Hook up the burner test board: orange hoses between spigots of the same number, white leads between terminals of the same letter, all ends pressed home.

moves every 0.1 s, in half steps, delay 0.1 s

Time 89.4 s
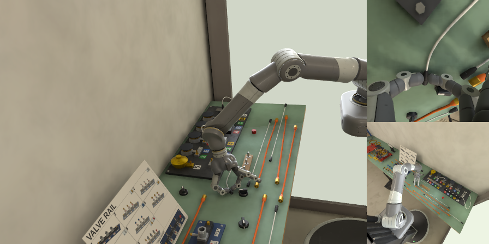C527 R521755568518596481593489534006t500480657i530620661m500509659r470620661e583623579

R501498502t500507497i500492506m500490495r500492506
R501490502t500509496i500492506m500487493r500492506
R501478502t500508497i500492506m500488494r500492505e506482505
R501460504t500506498i500492505m500492496r500492505e511468509
R503448515501500502500t500505498i500495503m500493497r500492505
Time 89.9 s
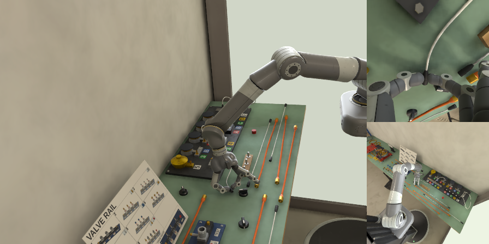C527 R521750568518596481593489534005t500480658i530609670m500509660r470608669e584619580

R508444536505502507500i500498501r500492505
R513444559508502512500i500496502r500492505
R519446581510502515500r500494503
R523448598511502517500
R525450604512502518500i500496502
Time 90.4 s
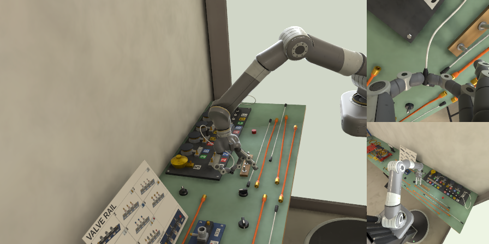C527 R525735587506599488595498532005t500480658i530602673m500509660r470597675e593599584

R525450604514502520500i500496502r500498501
R526450606515500521500m500492495r500498501
R526450606515500521500i500497501
R524452607516500523500i500497501m500493496
R523452605517498522500i500497501r500499500
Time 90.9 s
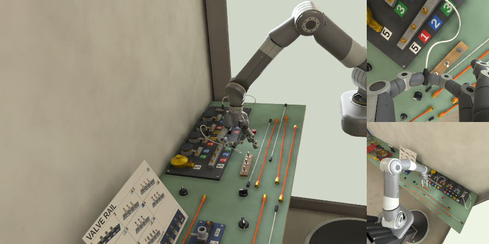C527 R532721616484599501594515532005t500480658i530597675m500509660r470596676e607581593

R525452604517498522500i500497501
R525452604517498522500
R524452607519498521500
R523452605518496519500
R525452604518496519500
